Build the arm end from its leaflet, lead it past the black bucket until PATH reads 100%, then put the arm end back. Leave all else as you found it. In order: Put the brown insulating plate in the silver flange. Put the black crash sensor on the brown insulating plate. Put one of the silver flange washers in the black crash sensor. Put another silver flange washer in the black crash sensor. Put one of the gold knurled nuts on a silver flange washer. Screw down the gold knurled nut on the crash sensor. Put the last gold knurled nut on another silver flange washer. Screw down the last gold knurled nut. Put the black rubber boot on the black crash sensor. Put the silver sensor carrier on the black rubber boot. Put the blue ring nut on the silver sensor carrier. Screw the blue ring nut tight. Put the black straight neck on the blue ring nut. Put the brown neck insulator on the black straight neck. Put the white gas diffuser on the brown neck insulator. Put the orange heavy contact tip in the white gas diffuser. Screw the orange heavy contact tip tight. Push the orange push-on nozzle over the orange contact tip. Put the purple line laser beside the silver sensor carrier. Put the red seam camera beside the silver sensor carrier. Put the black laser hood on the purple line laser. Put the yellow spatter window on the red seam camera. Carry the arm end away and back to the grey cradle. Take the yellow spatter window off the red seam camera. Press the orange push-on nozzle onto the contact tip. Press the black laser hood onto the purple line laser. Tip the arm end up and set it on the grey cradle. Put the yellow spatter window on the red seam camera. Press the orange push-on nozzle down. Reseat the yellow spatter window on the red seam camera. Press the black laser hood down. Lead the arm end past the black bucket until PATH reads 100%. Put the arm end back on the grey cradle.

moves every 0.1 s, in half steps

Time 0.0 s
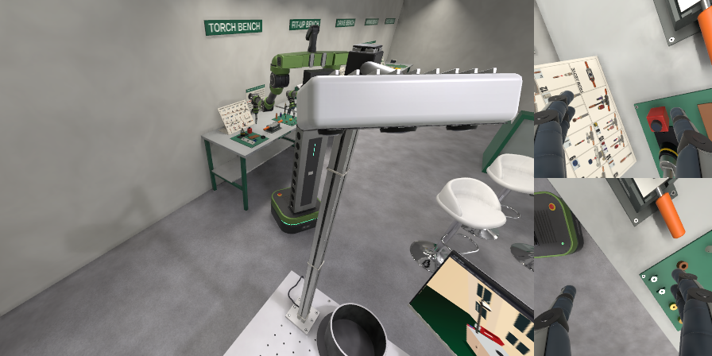C536 R571729872500600500463500593126t500425646i512574647m488574647e597643813 L466726848482588544533548419126t500575645i512426647m488426647e502664757

R502496494 L502498497
R514502497503508499500 L507502490498516499500
R533510506506518499500 L516506480495538497500
R564524513510536500500 L526512469491560496500
R597536518514554500500 L533514462488574496500t500499500i500501500m500501500
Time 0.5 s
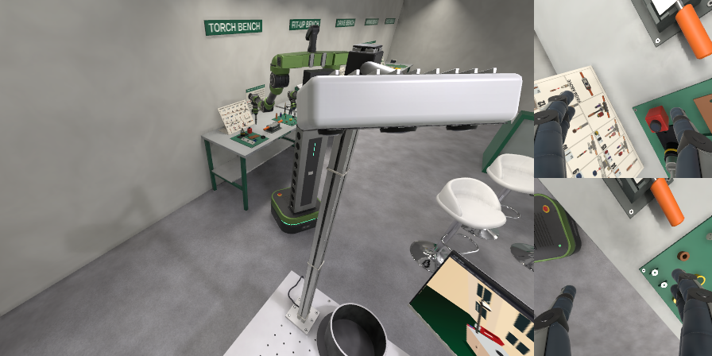C536 R576732873501600503473498596126t500425646i512574647m488574647e599645812 L468728846492589545517545412126t500575645i512426647m488426647e502665756

R621544516517570500500 L537514460488580496500t500491500i500509500m500509500
R636546511517578500500 L537514460487582498500t500488500i500512500m500512500
R640544502516584499500 L537514460486582500500t500489500i500511500m500511500
R642542492514586500500 L536516459486582503500t500489500i500511500m500511500
R641538479513588499500 L536516459486582503500t500489500i500511500m500511500
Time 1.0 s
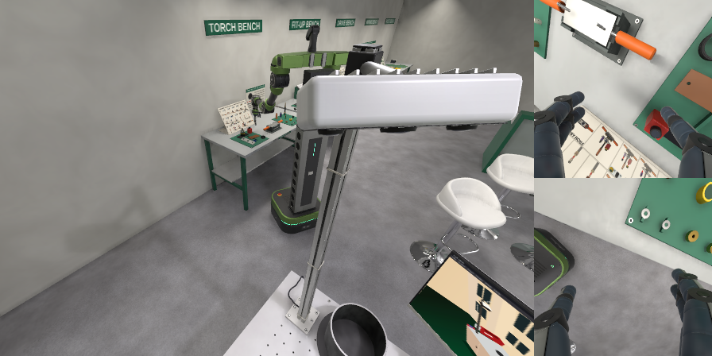C536 R602740875505599512524488596126t500425646i512574647m488574647e616661804 L476731838514593535469538413101t500560646i512442647m488442647e504667754

R640532466510588500500 L536516459488582504500t500489500i500511500m500511500
R638526452506590502500 L537516460488582504500t500489500i500511500m500511500
R634522440505590503500 L539518461488582506500t500489500i500511500m500511500
R626516427504592505500 L539516461487582508500t500496500i500503500m500503500
R619510417503590507500 L539516461489582509500t500484498i500513499m500513499
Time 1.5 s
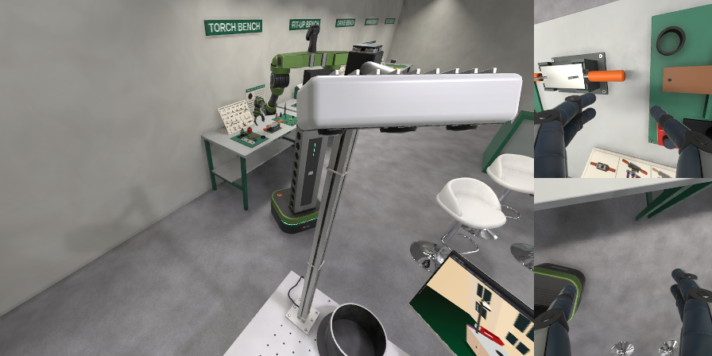C536 R627745866511599511574485565126t500425646i512574647m488574647e630675788 L483734831525596516427529439074t500546646i512455647m488455647e508670751

R607502406499592509500 L539516461490582510500t500498500i500502500m500502500
R598496398496590512500 L537516460492582512500t500485498i500512499m500512499
R584488390495590514500 L539516461494582513500t500504500i500498500m500498500
R571482384496590517500 L539516461495582511500t500504500
R555478390493582517500 L539516461496582512500
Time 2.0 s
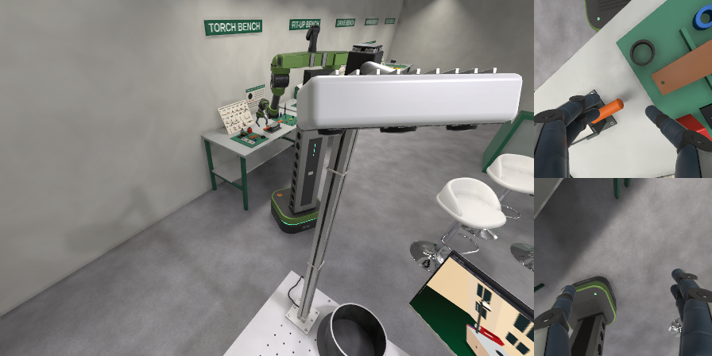C536 R645744846506600503599494512126t500425646i512574647m488574647e635684766 L491737824522598498403521485064t500541645i512460647m488460647e515676744

R539476405494568515500 L538518459496582512500
R523480431496548512500 L540518460498582513500
L540518460500582514500
R504494481 L540518460503582514500
L540516460504582512500
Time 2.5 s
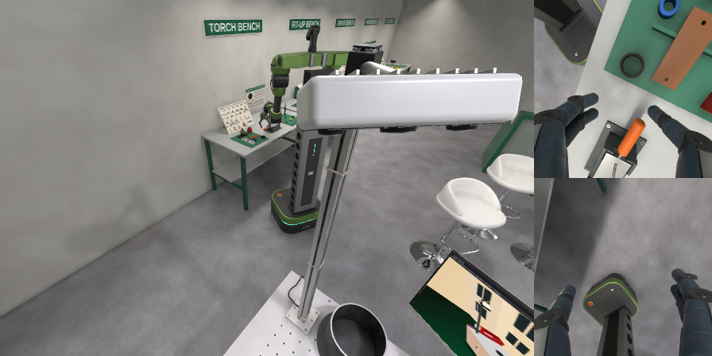C536 R648742836500600501599500486126t500425646i512574647m488574647e634687753 L498741816509599489408512537067t500543645i512459646m488459646e521682732

L538516459504582512500
L540516457506582512500
L540518457506582512500
L540518457509582511500
L540518457509574508500
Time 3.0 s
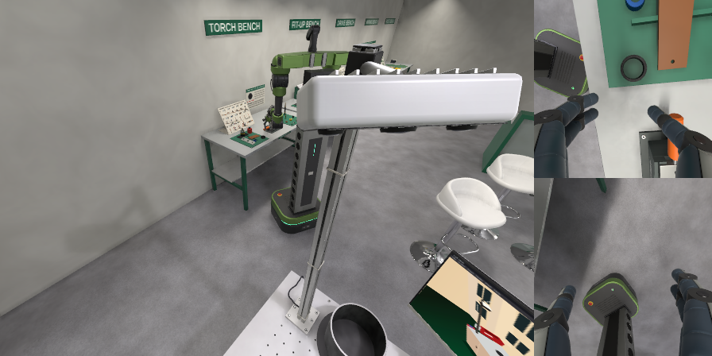C536 R648742836500600500599500486126t500425646i512574647m488574647e634687752 L505744809495599491440504580067t500543645i512459646m488459646e525687715

L541518455508564506500
L535514463507546505500
L523508474
hold
hold
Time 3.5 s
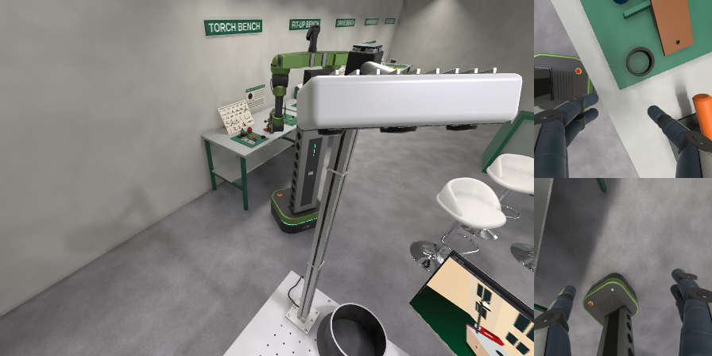C536 R648742836500600500599500486126t500425646i512574647m488574647e634687753 L510747803490599496462500592067t500543645i512459646m488459646e526688703

L499500497501502498500
hold
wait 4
R499498497
R501498496 L501500496
hold
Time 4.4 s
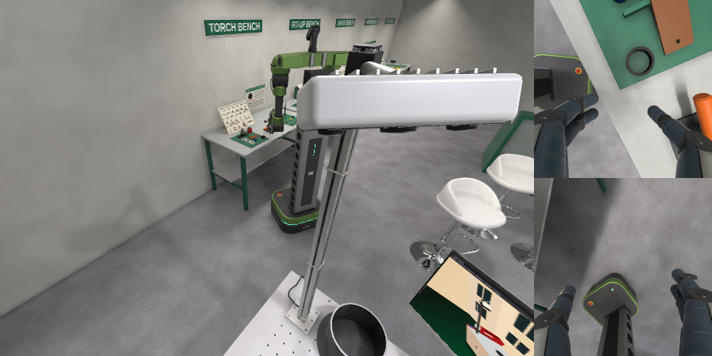C536 R648742836500600500599500486126t500425646i512574647m488574647e634687753 L510747803491600497462500593067t500543645i512459646m488459646e526688702

hold
L499498497
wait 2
B501499501
B505496509
B513491523
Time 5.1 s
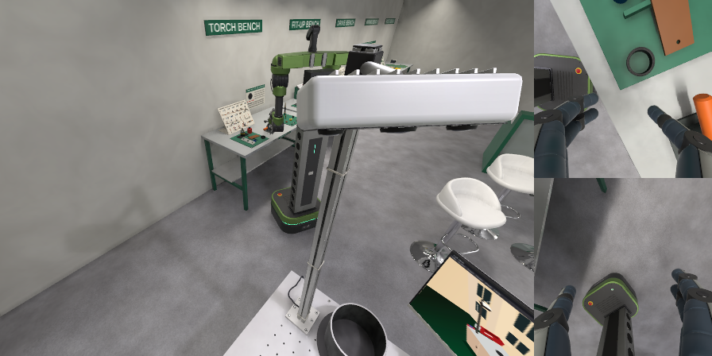C536 R648741836500600501599500487126t500425646i512574647m488574647e634687754 L510746803491600497462499592067t500543645i512459646m488459646e526688703

B522486539
B531481552
B538476563
B543473571
R499500502 B545472576
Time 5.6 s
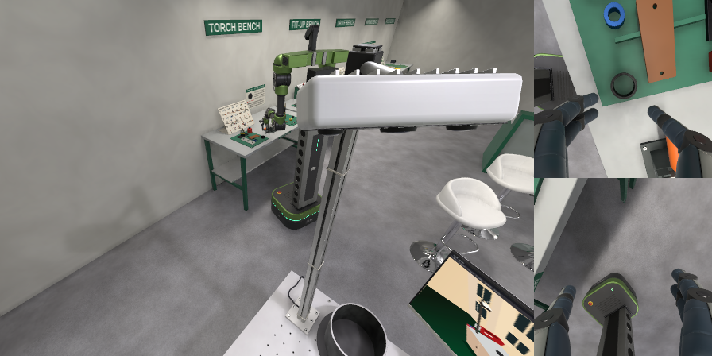C536 R624741865500600501600500506126t500425646i512574647m488574647e625687781 L494747806492600495445500583067t500543645i512459646m488459646e529688710

B546473577
B544474574
R497496493500500500500 B540476568
R499496494 B534478559
B527483546
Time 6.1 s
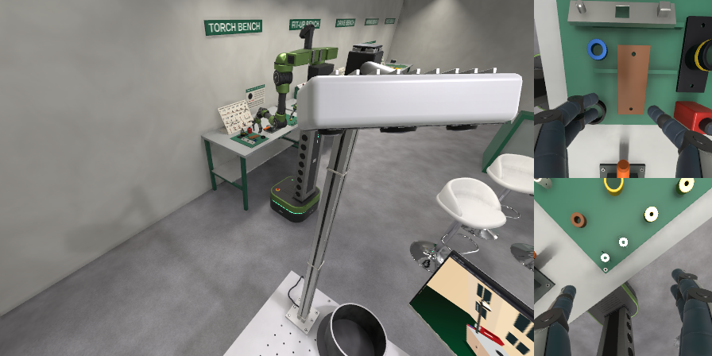C536 R584742894500600500595500530126t500425646i512574647m488574647e607687813 L473747805494600493426500567067t500543645i512459646m488459646e531688721

B518488531
B509494515
hold
hold
hold
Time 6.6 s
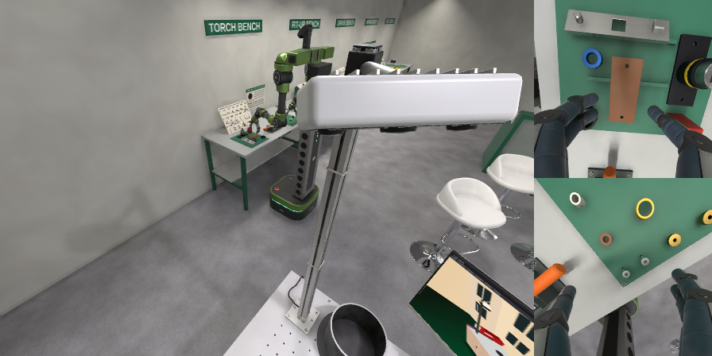C536 R574741899500600500593500536126t500425646i512574647m488574647e601687819 L469747804494600493422500563067t500543645i512459646m488459646e531688723

hold
hold
hold
hold
hold
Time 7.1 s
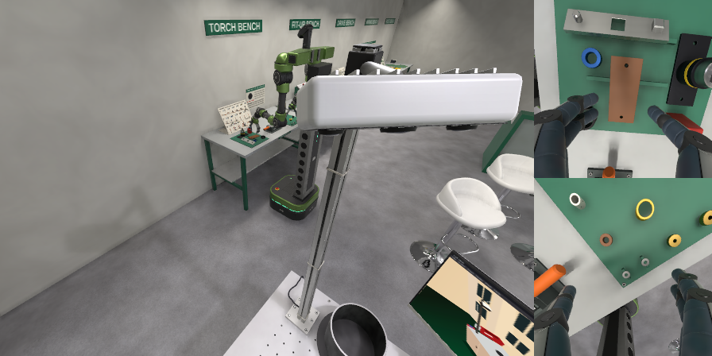C536 R574742900500600500593500536126t500425646i512574647m488574647e601687820 L469747805494600493422500563067t500543645i512459646m488459646e531688723

L502514497
L501530498500502500500
L500538500
L500536500
L500526500
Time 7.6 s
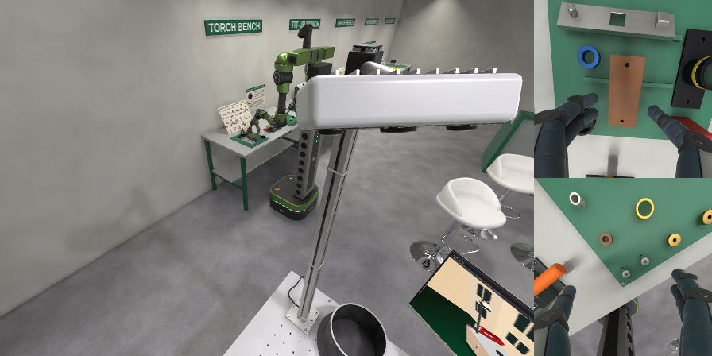C536 R574741899500600500593500535126t500425646i512574647m488574647e601687820 L469751804494600492423500563067t500543645i512459646m488459646e531688724

L501518498
L501512498
hold
hold
hold
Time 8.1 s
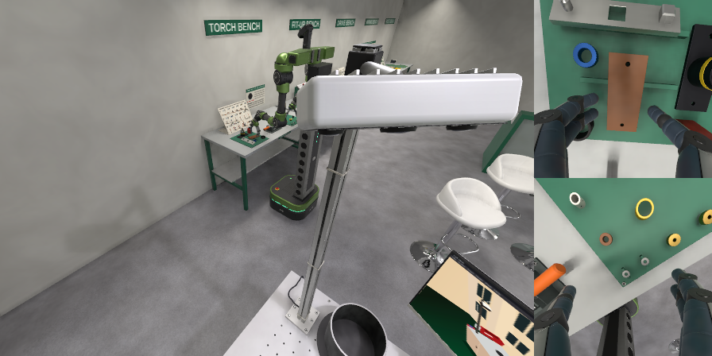C536 R574741899500600500593500535126t500425646i512574647m488574647e601687820 L469754805494600493423500563067t500543645i512459646m488459646e531688724

hold
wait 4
L498516496
L495534497501500498500
L493544495
L497542498
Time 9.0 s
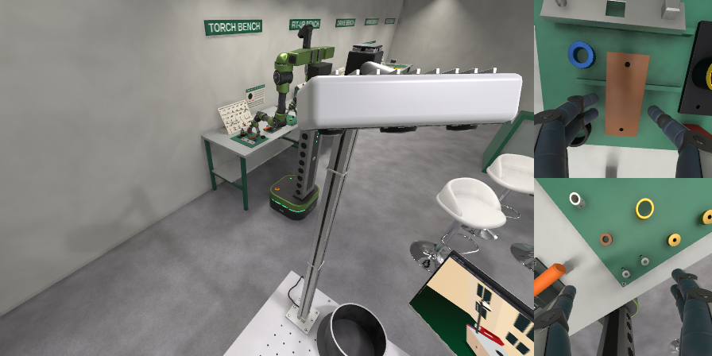C536 R574741899500600500593500535126t500425646i512574647m488574647e601687820 L468758805494600493423500564067t500543645i512459646m488459646e530688725

hold
L499514497
hold
Lt500496500i500504500m500504500
Lt500488500i500512500m500512500
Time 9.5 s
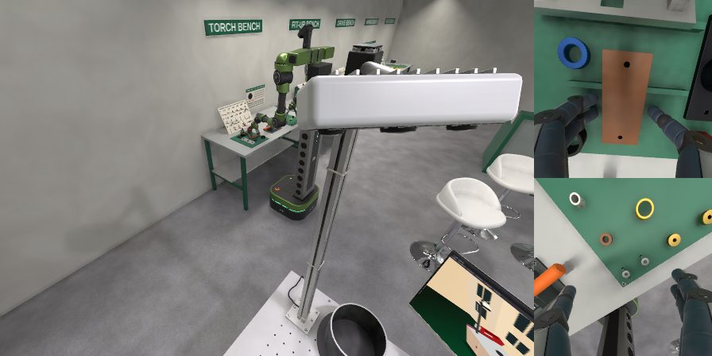C536 R574741899500600500593500536126t500425646i512574647m488574647e601687820 L468761804495600493423500563066t500542645i512459646m488459646e530688725

Lt500488500i500512500
Lt500497500i500502500m500503500
Lt500494498i500505499m500504499
Lt500487497i500510498m500509499
Lt500484496i500513497m500511498
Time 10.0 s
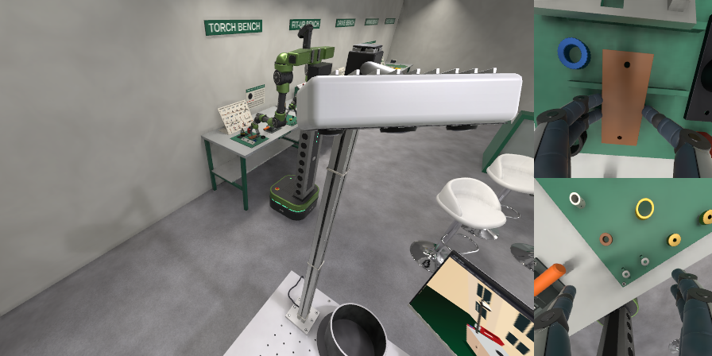C536 R574741899500600500593500535126t500425646i512574647m488574647e601687820 L468761804495600493423500563051t500534645i512465647m488465646e530688725

L501500498t500484496i500515497m500514498
Lt500484497
hold
Lt500485497
L501492498
L501484498
L501474498
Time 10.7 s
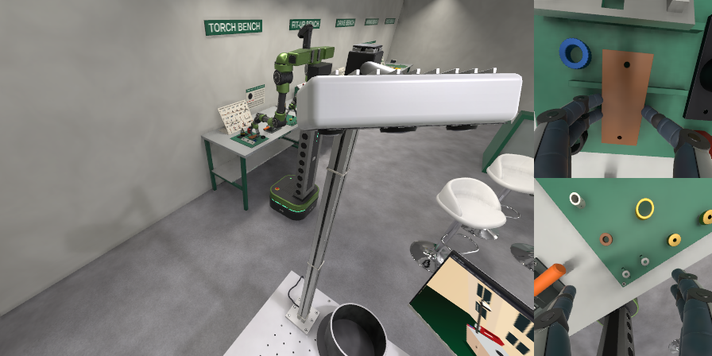C536 R574741899500600500593500536126t500425646i512574647m488574647e601687820 L468760804495600493423500563050t500533645i512466646m488466646e530688725

L501468498
L499474497
hold
L499492497
hold
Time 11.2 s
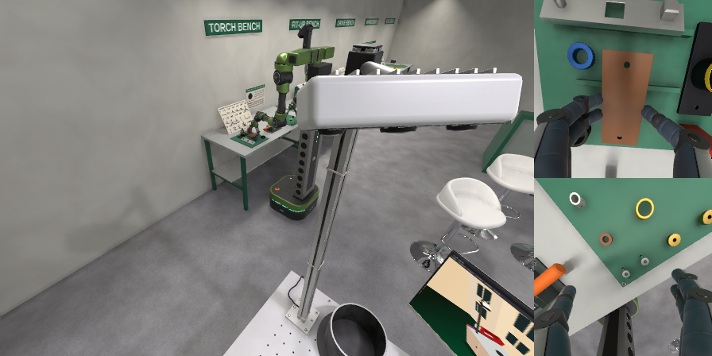C536 R574741899500600500593500535126t500425646i512574647m488574647e601687820 L468757804494600493423500563050t500533645i512466646m488466646e530688725

hold
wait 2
L509470511501500498500
L519446528
L536428557504500498500
L555430579504500498500
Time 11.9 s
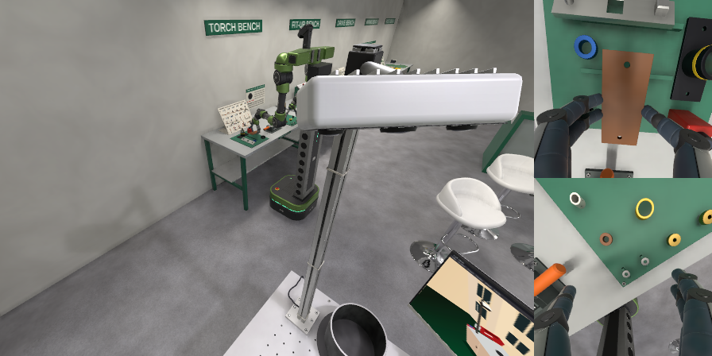C536 R574741899500600500593500535126t500425646i512574647m488574647e601687820 L471749809495600494423500563050t500533645i512466646m488466646e530688726

L569440601505500496500
L576450611505500496500
L580458619505500496500
L582462620505500496500
L582466620506500495500
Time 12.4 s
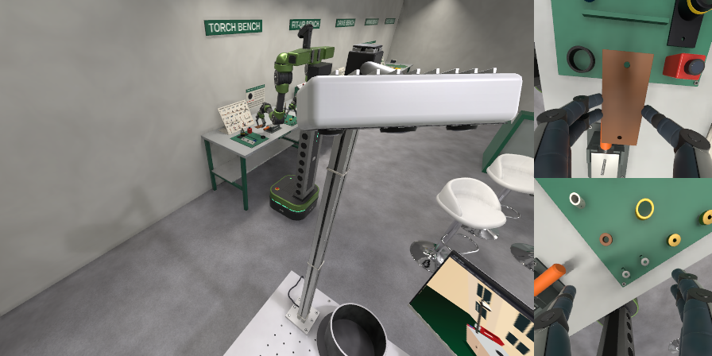C536 R574741900500600500593500536126t500425646i512574647m488574647e601687820 L485741831497600497423500563050t500533645i512466646m488466646e527687737

L582466620
L582468620506500495500
L582472620
L580480616506502495500
L576488608
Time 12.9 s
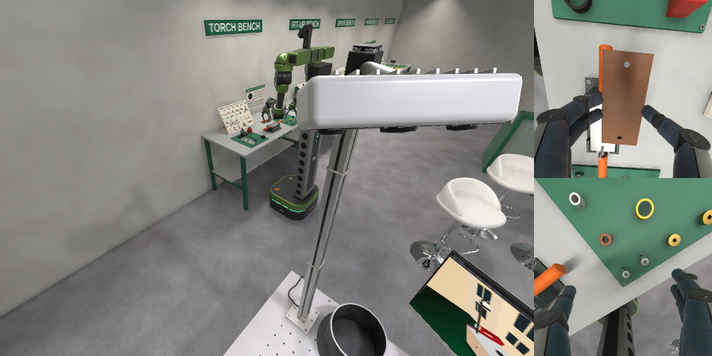C536 R574741900500600500593500536126t500425646i512574647m488574647e601687820 L501736854500600500423500564050t500533645i512466646m488466646e527681755

L562504587505502496500
L544516562504500498500
L528520537
L517518521
L509510511
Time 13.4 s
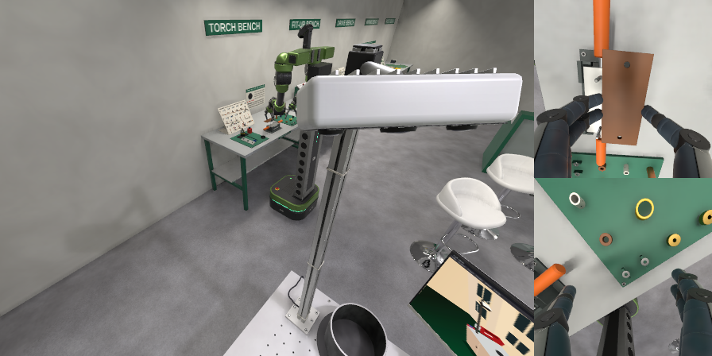C536 R574741900500600500593500536126t500425646i512574647m488574647e601687820 L508739865501600501423500564050t500533645i512466646m488466646e529676767

hold
L503502502
hold
L501500498
hold
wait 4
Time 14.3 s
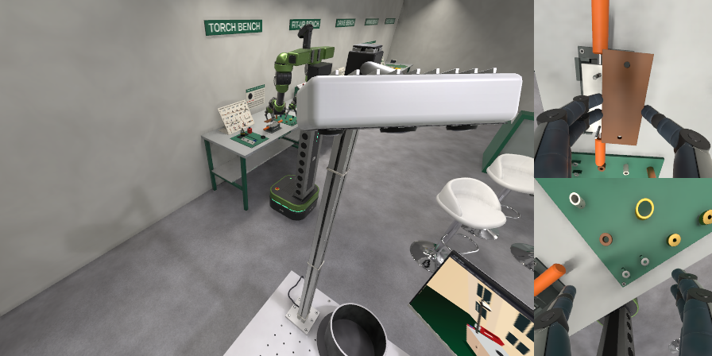C536 R574741900500600500593500535126t500425646i512574647m488574647e601687820 L509740866501600502423500564050t500533645i512466646m488466646e529675768

L519498494
L538500490501498498500
L556500486
L564502486499498497500
L552508488
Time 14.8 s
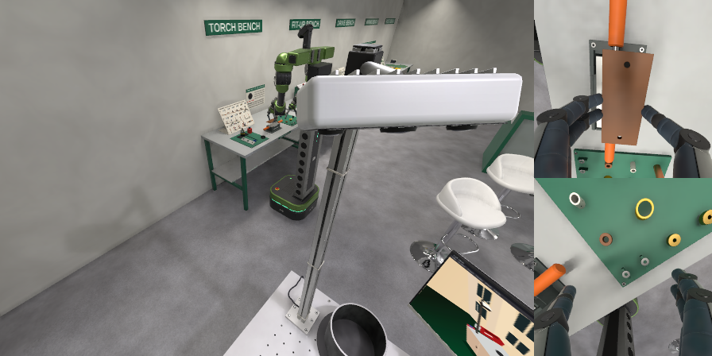C536 R574741899500600500593500536126t500425646i512574647m488574647e601687820 L517740864502600502422501563050t500533645i512466646m488466646e531676766

L538516490499498497500
L522526493
L511534495
L504540498
L502540497500500500500
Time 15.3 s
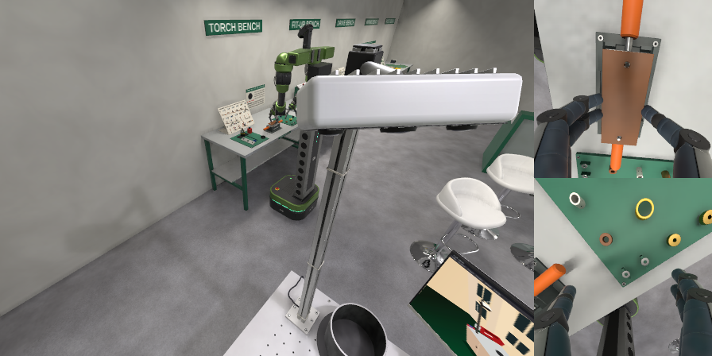C536 R574741899500600500593500535126t500425646i512574647m488574647e601687820 L520746864503600501422502563050t500533645i512466646m488466646e533676766

L501530498
hold
hold
L499500497
hold
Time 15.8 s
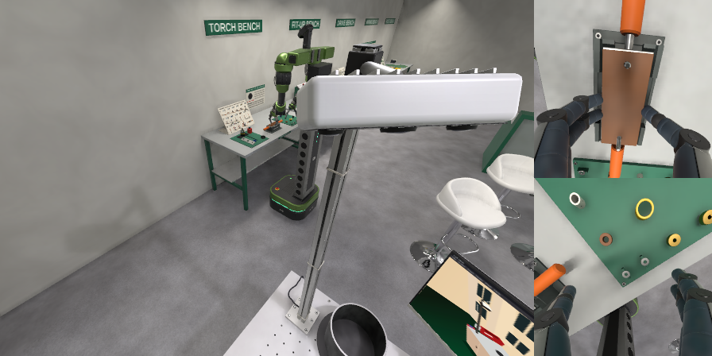C536 R574741899500600500593500536126t500425646i512574647m488574647e601687820 L520749864503600501422502563050t500533645i512466646m488466646e533676767

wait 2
Lt500489498i500511498m500510498
Lt500496500i500504500m500504500
Lt500501500i500499500m500499500
Lt500502500i500498500m500498500
Lt500503500i500497500m500497500
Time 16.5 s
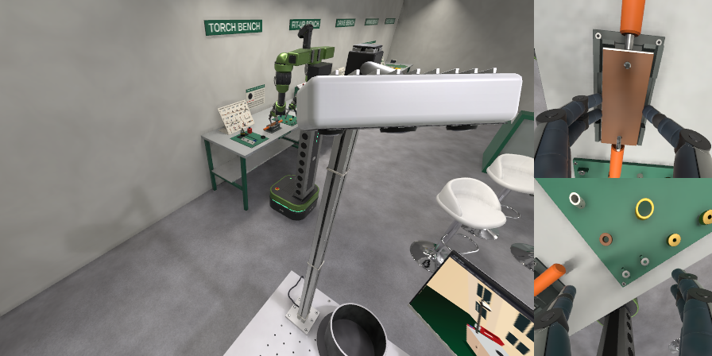C536 R574741899500600500593500535126t500425646i512574647m488574647e601687820 L520749864503600501422502563054t500535645i512464647m488464647e533676767

Lt500504500i500496500m500496500
Lt500507500i500494500m500494500
hold
Li500497500m500497500
hold
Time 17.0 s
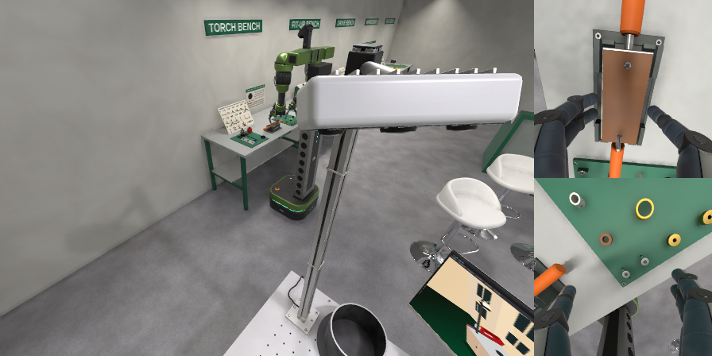C536 R574741900500600500593500536126t500425646i512574647m488574647e601687820 L520749864503600501422502563067t500543645i512458647m488458647e533676767

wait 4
L499494497
L495468494
L483440486500498500500t500497500i500503500m500503500
L452428467500496500500t500494500i500504500m500504500
L420434447499494502500t500498500i500503500m500503500
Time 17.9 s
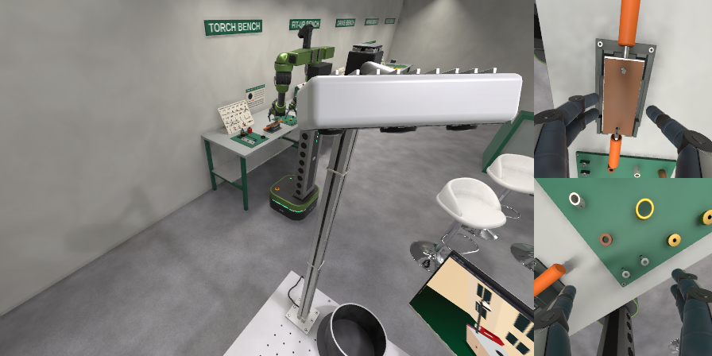C536 R574741900500600500593500536126t500425646i512574647m488574647e601687820 L517741862503600501421501562062t500539645i512461647m488461647e532677764

L391454432499494502500t500494500i500505500m500505500
L378472423499494502500t500501500i500500499m500499500
L373488419499494502500i500499500m500499500
L372494418499492502500i500498500
L369498419499492502500
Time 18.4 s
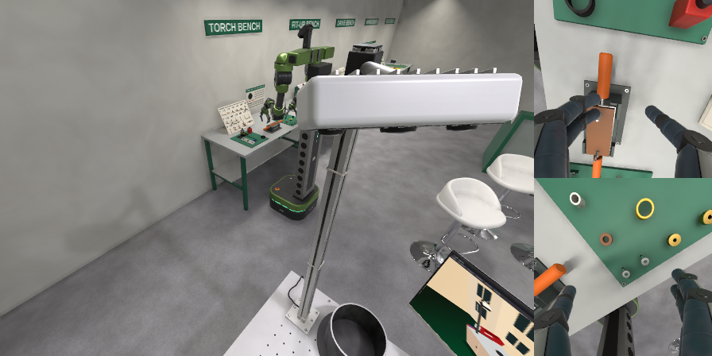C536 R574741899500600500593500536126t500425646i512574647m488574647e601687820 L494737848502600501419501558061t500539645i512461646m488461647e526682753

L370500417499492502500
L370502417499492502500
L370502417
L369502419501492503500
L370502417
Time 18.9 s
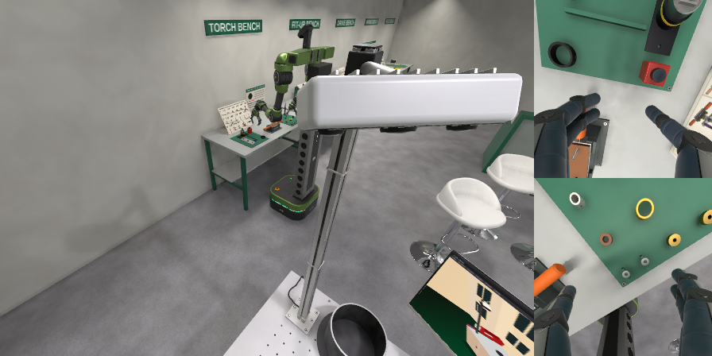C536 R574741899500600500593500535126t500425646i512574647m488574647e601687820 L469737833502600501416501554061t500540645i512461646m488461647e521684746

L369500419501492503500
L370500417499492502500
L373500419499492502500
L380500424499492502500
L400500438
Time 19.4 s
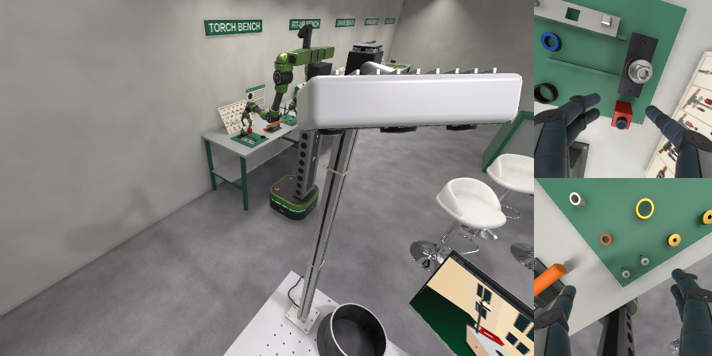C536 R574741899500600500593500535126t500425646i512574647m488574647e601687820 L444738818501600500413501550061t500540645i512461646m488461647e515684743

L420500450
L447500464
L465500476
L480498486
L488498492
